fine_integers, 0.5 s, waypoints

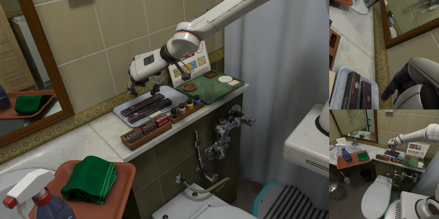R 674 346 89, 43 -17 -89, 59 79 14, 28, tips 21 32 177, 21 101 178, 9 62 105, -14 57 94, -31 56 85. Base. Camera -34 878 577, 63 -55 -55, -71 -69 -12
67380,34616,8920,8796,25104,-180,2790,2102,3204,17677,2119,10072,17795,893,6175,10509,-1425,5698,9384,-3051,5578,8499,0,0,0

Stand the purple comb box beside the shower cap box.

69826,34250,8645,16277,24455,-72,2759,2106,3223,17611,2080,10064,17791,882,6166,10508,-1429,5706,9393,-3015,5578,8507,13,5,1
